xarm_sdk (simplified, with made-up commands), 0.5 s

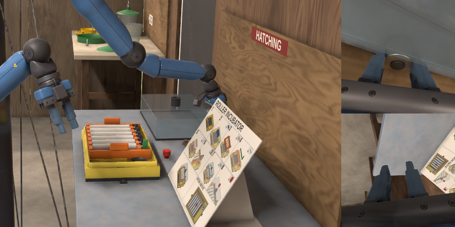R 428 -148 224, 44 8 -90, 25 94 21, 29. L 413 743 41, 18 33 -93, -87 49 0, 44. Base. Camera 1508 -1223 710, -54 79 -28, 82 58 5
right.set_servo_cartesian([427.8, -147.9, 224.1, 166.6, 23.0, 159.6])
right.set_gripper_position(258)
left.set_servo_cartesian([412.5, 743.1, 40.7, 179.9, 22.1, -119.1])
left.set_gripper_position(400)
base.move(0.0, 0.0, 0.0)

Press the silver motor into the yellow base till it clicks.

right.set_servo_cartesian([427.6, -148.4, 224.2, 166.6, 23.0, 159.6])
left.set_servo_cartesian([414.8, 724.8, 134.9, 179.9, 22.2, -126.1])
left.set_gripper_position(314)
